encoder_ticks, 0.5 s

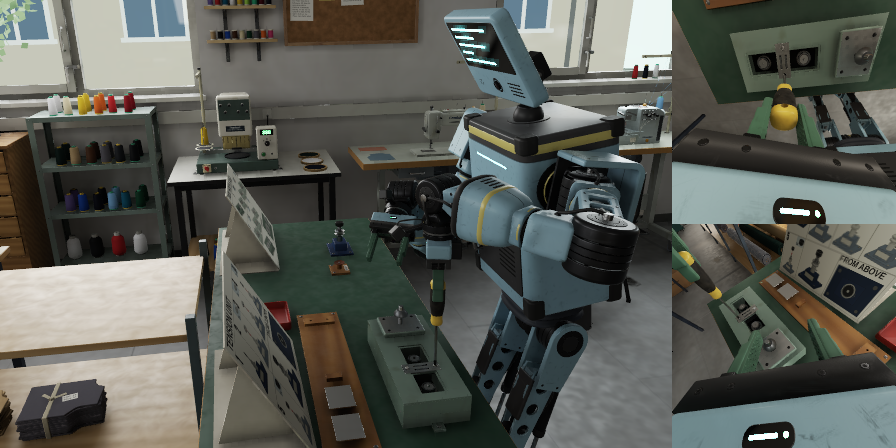R joints 31 1 -34 126 -149 86 173, 391 61 1070, 42 73 -54, 87 -50 1, 64. L joints 105 66 -89 127 97 -95 -138, 338 293 1089, -2 2 -100, -34 -94 -1, 33. Torso joints 512. Base. Camera 711 1286 1619, -15 -93 -34, -99 17 -2
2399,2058,1663,3484,348,3024,4012,64,3241,2801,1039,3497,3150,963,475,33,512,0,0,2048

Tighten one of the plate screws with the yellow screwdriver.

2400,2058,1663,3485,348,3025,4013,64,3240,2800,1052,3495,3155,954,408,20,512,0,0,2048
